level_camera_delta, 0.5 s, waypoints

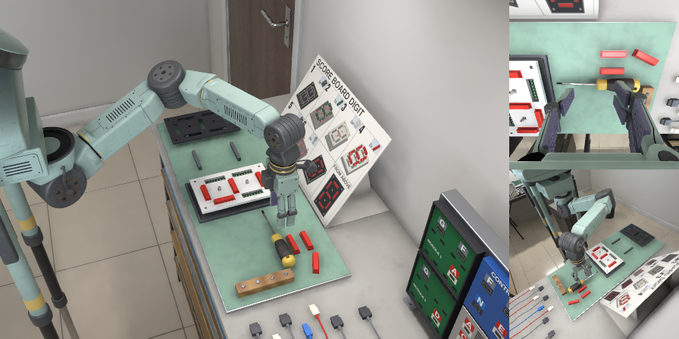R 65 1006 957, -1 100 0, 33 0 -94, 66. Base. Camera 1115, 0 67 74, 100 0 0

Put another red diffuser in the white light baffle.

R543534470500500499500 B500500500
